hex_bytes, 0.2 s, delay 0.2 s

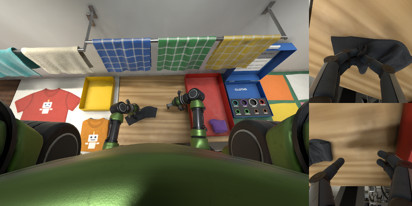R 150 854 292, -9 100 0, 100 9 0, 78, tips 0 -48 146, 12 48 146, -12 47 147. L -146 901 258, 0 100 0, 89 0 45, 1, tips 0 6 142, 12 -13 145, -12 -11 145. Base. Head 0 69. Camera 956, 0 93 36, 100 0 0

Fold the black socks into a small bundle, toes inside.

80080080080080080060E8008008008008008008008008007FF88578C8028058B2FF0800800800800800800800800800800800800800800
